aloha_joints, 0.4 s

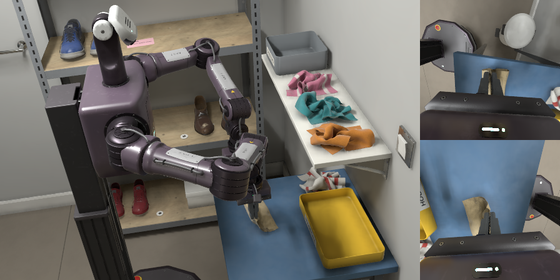R joints 86 36 -108 106 -71 -8 64, 422 -131 63, 0 0 -100, -100 -10 0, 2. L joints 87 27 -110 104 -70 -8 80, 412 82 60, 0 0 -100, 100 6 0, 6. Torso joints 762. Base. Camera 240 -1318 1207, 4 82 -57, 99 -12 -9
[1.527, 0.470, -1.915, 1.817, -1.222, -0.131, 1.392, 0.06, 1.507, 0.623, -1.881, 1.842, -1.248, -0.146, 1.108, 0.02, 0.762, 0.000, 0.000, 0.000]

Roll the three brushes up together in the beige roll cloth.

[1.516, 0.448, -1.916, 1.728, -1.211, -0.110, 1.344, 0.05, 1.504, 0.591, -1.877, 1.750, -1.243, -0.125, 1.055, 0.00, 0.762, 0.000, 0.000, 0.000]
